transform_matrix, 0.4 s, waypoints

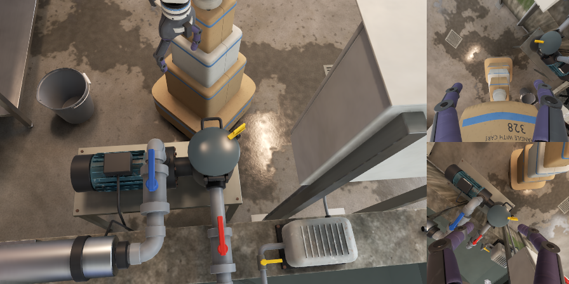R 295 -458 1207, 0 0 -100, 12 99 0, 81, tips 0 -53 146, 0 45 147. L 347 -2 1335, 0 0 -100, 0 -100 0, 126, tips 0 75 146, 0 -74 147. Camera 659 -803 1852, -22 32 -92, 76 65 4
right matrix: -0.993 0.117 0.001 0.295 0.117 0.993 0.001 -0.458 0.000 0.001 -1.000 1.207; gripper: 0.081; thumb: 0.000 -0.053 0.146; index: 0.000 0.045 0.147
left matrix: 1.000 0.000 -0.002 0.347 0.000 -1.000 0.002 -0.002 -0.002 -0.002 -1.000 1.335; gripper: 0.126; thumb: 0.000 0.075 0.146; index: 0.000 -0.074 0.147

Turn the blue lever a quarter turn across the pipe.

right matrix: -0.987 0.161 -0.002 0.295 0.161 0.987 -0.006 -0.465 0.001 -0.007 -1.000 1.203; gripper: 0.052; thumb: 0.000 -0.039 0.146; index: 0.000 0.027 0.147
left matrix: 1.000 0.000 -0.001 0.347 0.000 -1.000 0.001 -0.002 -0.001 -0.001 -1.000 1.335
